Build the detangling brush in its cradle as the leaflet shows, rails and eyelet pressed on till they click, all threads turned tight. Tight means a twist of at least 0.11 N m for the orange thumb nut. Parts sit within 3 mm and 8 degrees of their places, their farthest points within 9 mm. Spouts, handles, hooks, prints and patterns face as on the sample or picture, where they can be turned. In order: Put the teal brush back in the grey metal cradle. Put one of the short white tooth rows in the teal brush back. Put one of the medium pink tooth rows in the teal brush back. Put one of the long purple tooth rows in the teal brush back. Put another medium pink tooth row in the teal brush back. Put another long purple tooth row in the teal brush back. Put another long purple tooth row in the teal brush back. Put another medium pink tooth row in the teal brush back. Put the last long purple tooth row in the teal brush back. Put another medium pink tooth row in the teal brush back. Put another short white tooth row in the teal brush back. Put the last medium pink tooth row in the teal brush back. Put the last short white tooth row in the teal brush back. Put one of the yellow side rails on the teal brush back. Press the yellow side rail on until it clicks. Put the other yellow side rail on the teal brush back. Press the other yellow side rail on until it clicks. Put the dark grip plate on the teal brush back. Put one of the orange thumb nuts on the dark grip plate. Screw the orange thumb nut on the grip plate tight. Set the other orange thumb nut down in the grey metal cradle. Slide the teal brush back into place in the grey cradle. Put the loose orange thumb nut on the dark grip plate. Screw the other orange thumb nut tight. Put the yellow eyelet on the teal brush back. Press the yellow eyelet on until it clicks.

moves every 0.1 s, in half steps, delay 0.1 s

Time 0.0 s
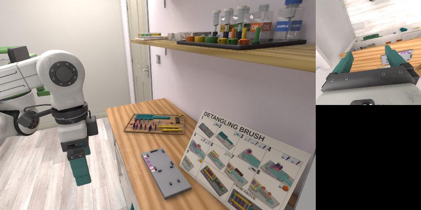C523 R457574334500600500466500594094e377533307

hold
R500496500
R500486500e500488500
R500474500e500472500
R500460500e500460500
R500452500e500456500
R500446500e501452502
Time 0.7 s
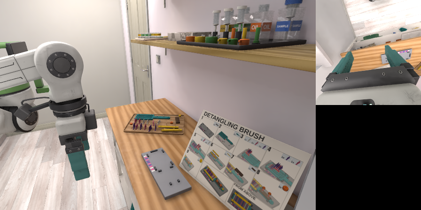C523 R457568334500600500466500594094e377526308

R498450501e501454502
R498456501e500458500
R500458500e500458500
R500456500e500458500
R500460500e500460500
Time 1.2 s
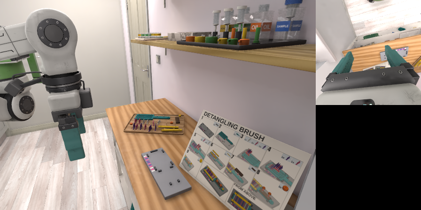C523 R457555335500600500466500594094e377514308

R500460500e500460500
R500460500e500460500
R500458500e500460500
R500460500e500460500
R500462500e500460500
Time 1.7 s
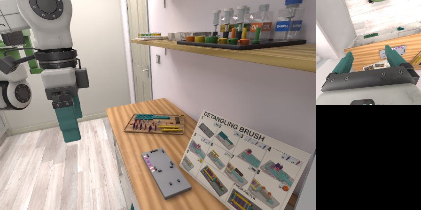C523 R457544335500600500466500594094e377504308

R500462500e499460498
R500462500e499460498
R500466500e499462498
R498478501e498472499
R498490501
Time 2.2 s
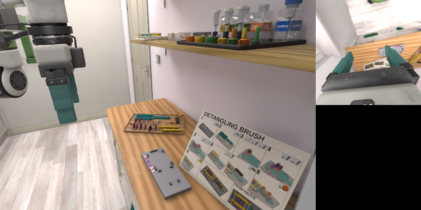C523 R457535335500600500466500594094e377494308

hold
hold
hold
hold
hold
B502502500
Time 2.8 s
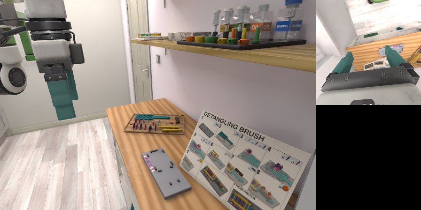C523 R457535335500600500466500594094e377494308

B507509500
B513517500
B519526500
B525533500
B531539500
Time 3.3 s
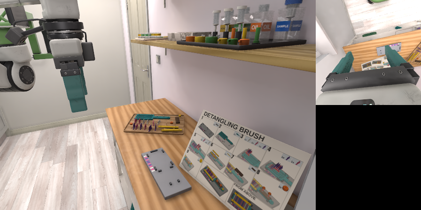C523 R460535345500600500466500594094e379494316

B535545500
B537549500
B539552500
B541553500
B541552500
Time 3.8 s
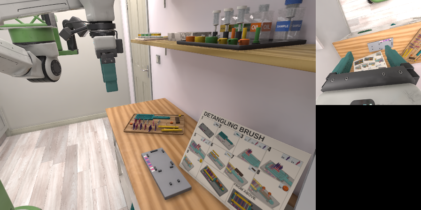C523 R471535380500600500466500594094e391494353

B539550500
B536548500
B533543500
B529537500
B524530500
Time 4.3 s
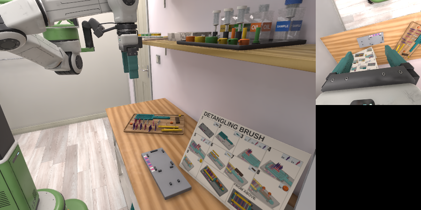C523 R479535407500600500466500594094e399494378

B517523500
B511515500
hold
hold
hold
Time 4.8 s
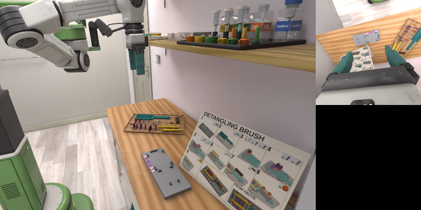C523 R483535417500600500466500594094e403494390

hold
hold
hold
R501514504
R504532507500502500500
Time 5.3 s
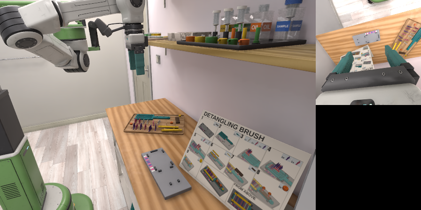C523 R483535418500600500466500594094e403494390

R508556512500506500500
R512576517500508500500e514528490
R514590527500508500500e520534490
R515598535500508500500e528540489
R513600544500508500500e533542490
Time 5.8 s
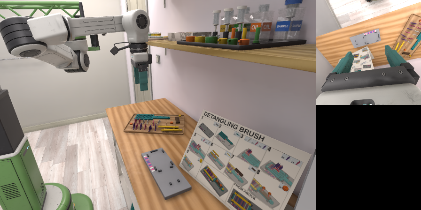C523 R486556423499600500472500596094e408503388

R513596550499510498460e538540493
R513592559499510498460e547542496
R513588565500510500460e554544498
R513582571502508499500e560540505
R511578578502508499500
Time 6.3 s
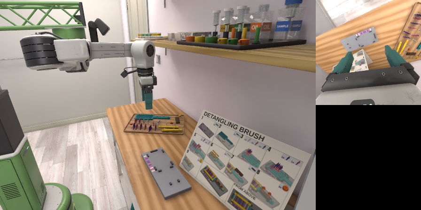C523 R489580439500600500480500598088e421513387

R510574583500510500460
R511568586499510498465
R510562589499508498500
R509560591502508499500
R508556596502510499500
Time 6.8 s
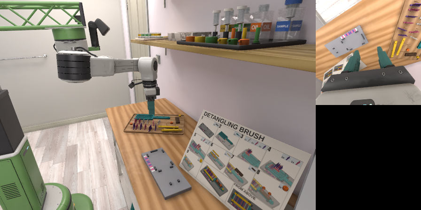C523 R491596459500600500488500599048e437523391

R508552598500510500500
R507548598500510500500e584542556
R507546600500510500500e582542563
R505544601501508498500e578540571
R506542603501508498500
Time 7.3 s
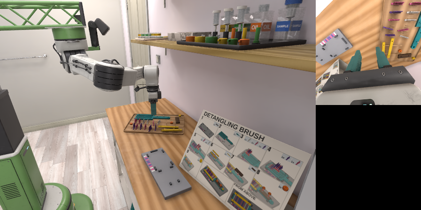C523 R493611488500600500497500600044e463537409

R506540603500510500500
R504540603500510500500
R504540603500508500500
R505538601502508499500e548540590
R506540603502510499500e543536594
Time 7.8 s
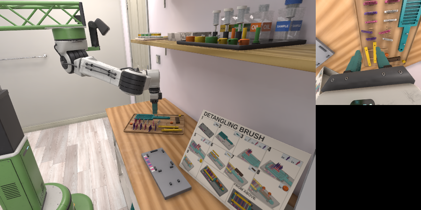C523 R494621512499600500505501600044e476547427

R504542603501510498500e537536595
R503546601499508498500
R504548597500508500500
R504550589502508499500
R503550580502506499500
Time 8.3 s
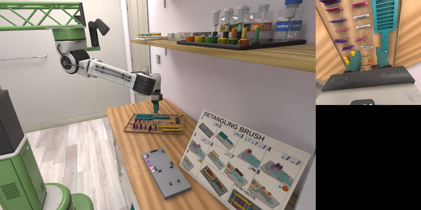C523 R495634540500600500514500599044e485559457

R503546566e504524568
R503540551
R503530532
R501520518
R500508508
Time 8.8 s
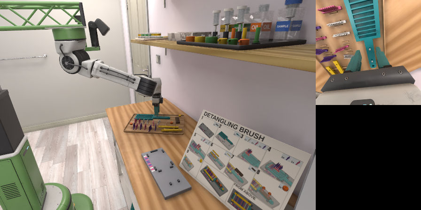C523 R496644552500600500515500599044e485565469

R499502502
hold
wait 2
R498506501
R497514503
R497528503
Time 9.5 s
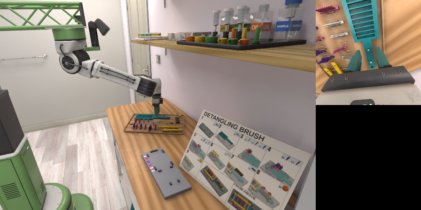C523 R496645553500600500515500599044e485566470

R498536501
R500534500
R500522500
R500510500
hold
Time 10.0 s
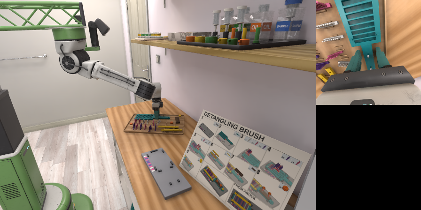C523 R496652553500600500515500599044e483570471

hold
R499500498500500500460
R499500498500500500460
R500500500500500500460
hold
R498498501500500500461
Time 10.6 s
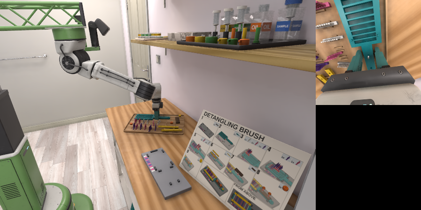C523 R496653553500600500515500599030e483570471

hold
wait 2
R500496500
R500484500e506486500
R501468498
R502448485500504500500
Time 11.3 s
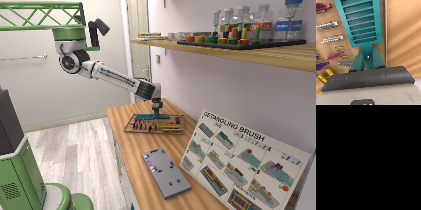C523 R496651553500600500515500599027e484569471

R502434466500508500500
R506436436500514500500e504466430
R508450410498518501500e496468409
R510472393499520502500e482482397
R508488387501522502500e471492396
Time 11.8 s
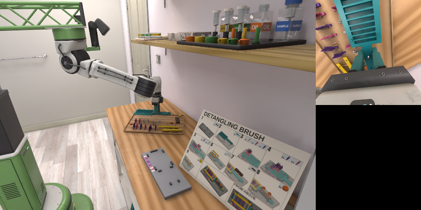C523 R497637541501600500524500597027e485562457

R510498386500524500500e463496396
R510500386500524500500e459492404
R510500386498522501500
R509498384498522501500
R507500385501522502500
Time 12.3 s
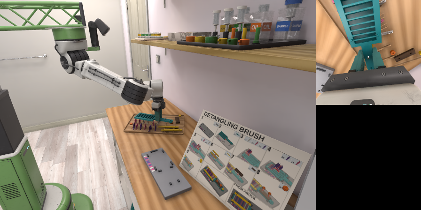C523 R500636508500600500545500589027e472559426

R510498386501524502500e440486420
R510498386500524500500e443480429
R510498386498522501500e440480432
R510500386500522500500e437482437
R510500386500524500500
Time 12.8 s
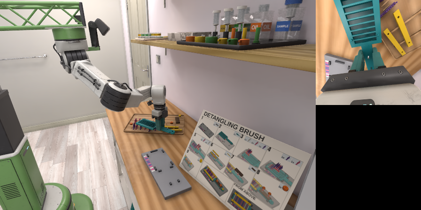C523 R502636481500600500561500579027e459556410

R510500386500524500500
R510498386500522500500
R510498386498522501500e445482462
R510498386498524501500e450480467
R510498386500524500500e454482472
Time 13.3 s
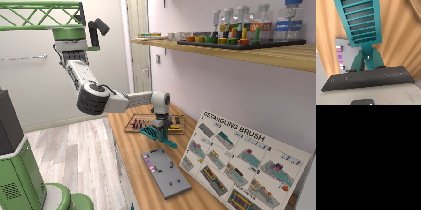C523 R505636451500600500576500565027e443553397

R510498386500522500500e455486476
R510498386500522500500e463488482
R509502391500522500500e471492486
R509508403500520500500
R507516420500516500500
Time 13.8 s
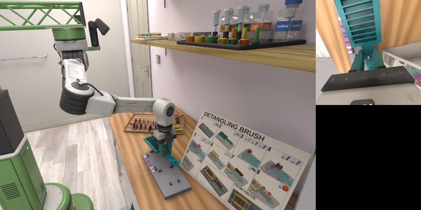C523 R508637419500600500589500546027e431549391

R506530442500512500500
R502538464500508500500
R502534485
R501522496
R500510500
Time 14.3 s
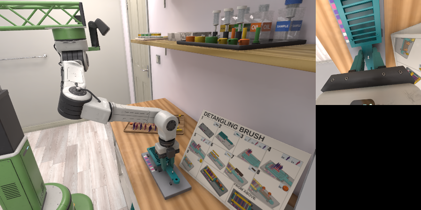C523 R509644408500600500592500539027e431554392

hold
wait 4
R499502498
R501506498
R502514499e505502503
R500518500
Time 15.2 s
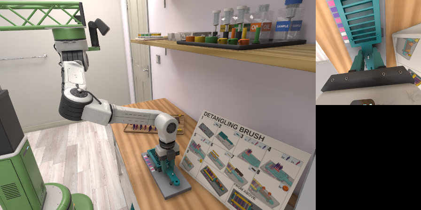C523 R509646408500600500592500539027e431555392

R500514500
R500508500
R500504500
hold
hold
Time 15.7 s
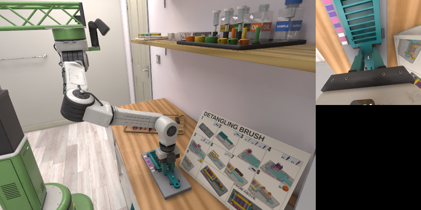C523 R509649408500600500592500539027e432557393

R500500500500500500513
hold
hold
hold
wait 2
R499496502
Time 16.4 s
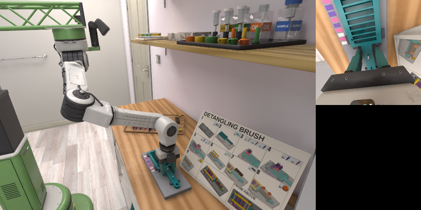C523 R509649408500600500592500539040e432557393

R498484501
R499468502
R499448517500498500500
R498438536500494500500e499462490
R495450566500490500500e507472496
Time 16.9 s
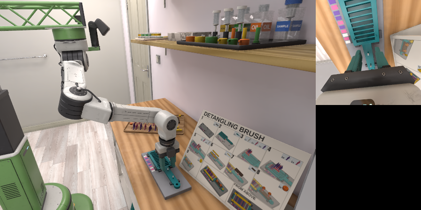C523 R509640412500600500591500541040e431551391

R493470594500486500510e518486503
R490490612500482500500e529504512
R491496616500480500500e534510517
R491500617500482500500e542514523
R490500618501482502500e547512525
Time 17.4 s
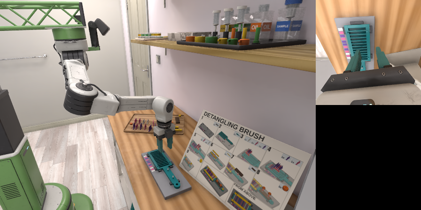C523 R507636436500600499585500553049e436551393

R490500618501482502500e551516531
R491500617500480500500e555516536
R491500617502480499500e558516541
R489500616502482499500e560516547
R489500616500482500500e562520554
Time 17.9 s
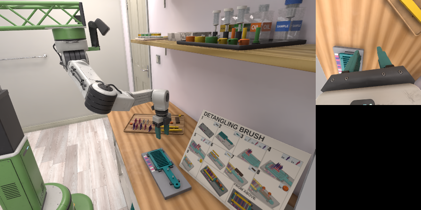C523 R504636470500600500574500568050e453555404

R491498617500482500500e565518562
R491500617500482500500e564518568
R491500617500480500500e561518571
R491500617502480499500e559518578
R491498616502482499500e556514583
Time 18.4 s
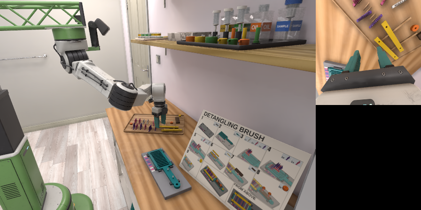C523 R501636501500600500561500580050e469560423

R489498616500482500500e554510588
R490500614500482500500e549510592
R493506600500484500500e538512585
R493514581500486500500e526514574
R495528560502490499500e515518556
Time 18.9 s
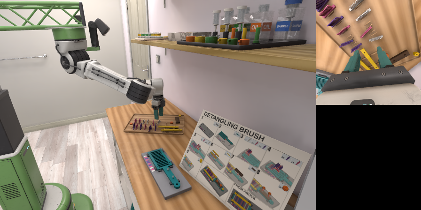C523 R499638528500600499548501588050e481563445

R498538540502494499500
R498534520
R498522507
R500510500
hold
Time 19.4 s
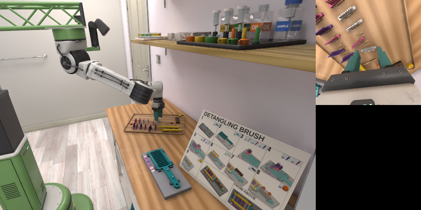C523 R498645533500600500546500589050e481567451

hold
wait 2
R499500498500494500500
R501502498500490500500
R504508499500488500500
R504516499500490500500
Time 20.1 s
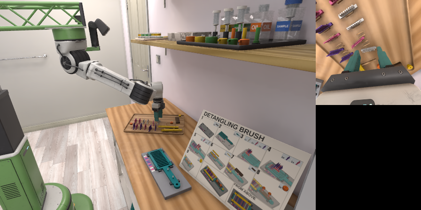C523 R499645533500600500541500591050e481567451

R500520500
R499520498
hold
R500504500
hold
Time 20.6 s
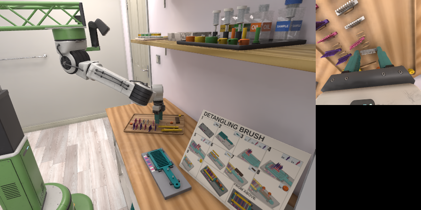C523 R499649533500600500539500592050e480569452

R500500500500500500485
hold
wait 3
R498498501500500500494
hold
hold
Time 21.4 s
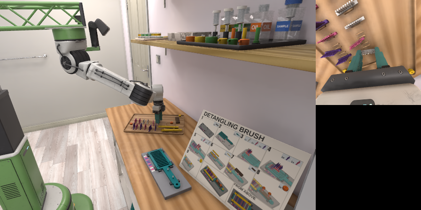C523 R499649533500600500539500592039e480569452

R500492500
R500476500e507482496
R499456490500502500500e508472485
R499438475500506500500e503466468
R497436449500514500500e491468442
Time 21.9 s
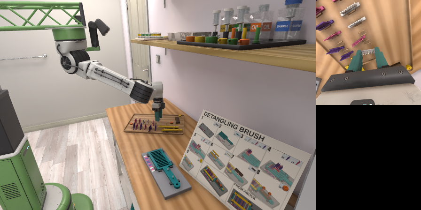C523 R499641530500600500540500592039e481564448

R494448418500520500500e475474418
R493468393500526500500e460482401
R493486385498528501500e449490398
R492496383498530501500e440494403
R492500383500530500500e433492408
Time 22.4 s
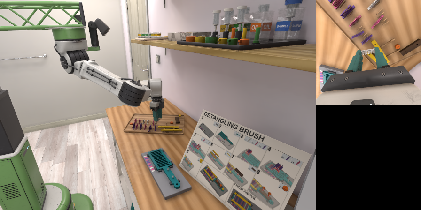C523 R498633505501600500560500580039e470560424

R492500381501530502500e427488411
R492500381501528502500e423488419
R492500383498528501500e421488426
R492500383498528501500e419486432
R494500383500530500500e419482439
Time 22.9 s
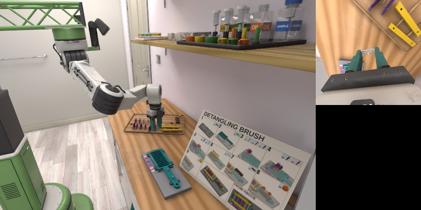C523 R496633474500600500579500562039e450557403

R494500383500530500500
R492502392498528501500
R493506406498524501500
R495518426500518500500
R497532449500512500500
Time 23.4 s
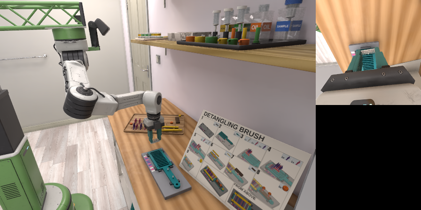C523 R494635448500600500591500542039e432555392

R500536471e485514498
R498528488e496508501
R499516498
R500506500499502498500
R500502500
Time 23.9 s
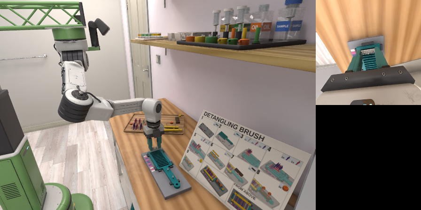C523 R494641444500600500592500539039e430557392

R500500500500500500500
hold
hold
hold
R500502500
R500506500500498500500
